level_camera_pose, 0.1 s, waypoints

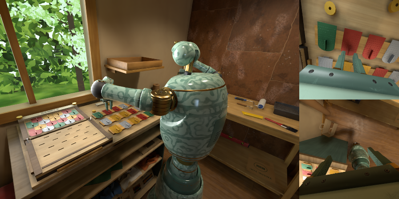R 344 326 1224, -1 100 0, 97 1 -24, 110. L -288 496 931, 0 100 -1, 69 1 72, 24. Base. Camera 567, 2 40 92, 100 -6 0
R586581556499600500597501476110 L428624483500600499569501572024 B500500500

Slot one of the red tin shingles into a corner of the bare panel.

L428625483
